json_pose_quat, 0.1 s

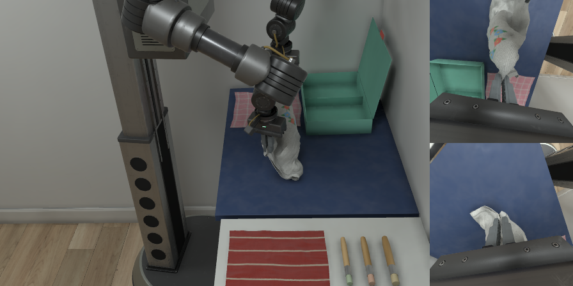R 336 -91 110, 1 9 -100, -97 25 2, 6. L 358 101 231, 0 0 -100, -100 0 0, 5. Base. Camera 555 -1422 1093, -23 78 -57, 97 22 -9
{"right": {"position": [0.336, -0.091, 0.110], "rotation": [0.031, -0.612, 0.789, 0.036], "gripper": 0.006}, "left": {"position": [0.358, 0.101, 0.231], "rotation": [0.002, 0.707, -0.707, 0.001], "gripper": 0.005}, "base": [0.000, 0.000, 0.000]}

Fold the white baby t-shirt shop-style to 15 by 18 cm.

{"right": {"position": [0.352, -0.106, 0.137], "rotation": [0.028, -0.626, 0.779, 0.031], "gripper": 0.005}, "left": {"position": [0.376, 0.098, 0.240], "rotation": [0.002, 0.707, -0.707, 0.002], "gripper": 0.000}, "base": [0.000, 0.000, -0.001]}
